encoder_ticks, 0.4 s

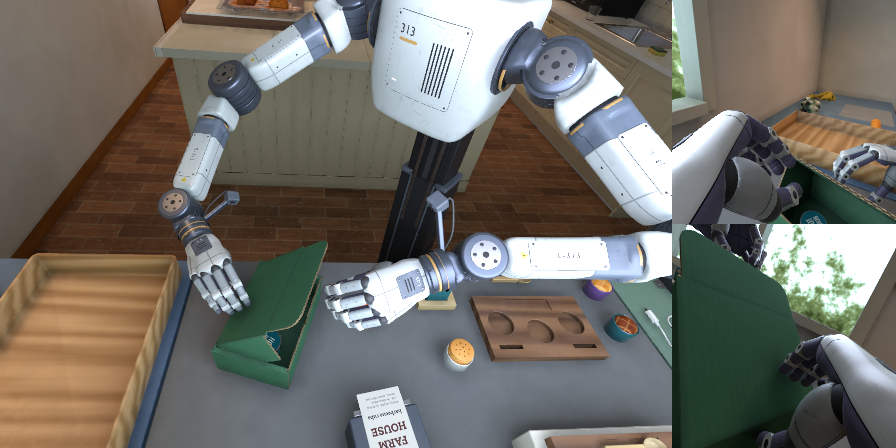R joints 57 27 -86 56 -13 46 82, 601 -22 100, -3 66 -75, 34 72 61, 65, tips 15 7 124, 21 86 125, 4 86 125, -12 87 122, -28 89 109. L joints 30 65 -55 121 1 -18 106, 527 156 232, 31 -71 -64, -92 -6 -38, 16, tips 15 -31 124, 21 -62 125, 4 -62 125, -13 -63 121, -28 -64 109. Torso joints 837. Base. Camera 790 342 696, -56 -44 -70, -67 73 8
2702,2359,1066,2685,1901,2573,2982,65,15,7,124,21,86,125,4,86,125,-12,87,122,-28,89,109,2384,2792,1425,3420,2064,1840,3257,16,15,-31,124,21,-62,125,4,-62,125,-13,-63,121,-28,-64,109,837,0,0,2048

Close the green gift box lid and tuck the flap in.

2703,2359,1064,2686,1899,2571,2983,64,15,7,124,21,85,125,4,86,125,-12,87,122,-28,89,109,2503,2797,1323,3472,2139,1835,3152,16,15,-31,124,21,-62,125,4,-62,125,-13,-62,121,-28,-64,109,837,0,0,2048
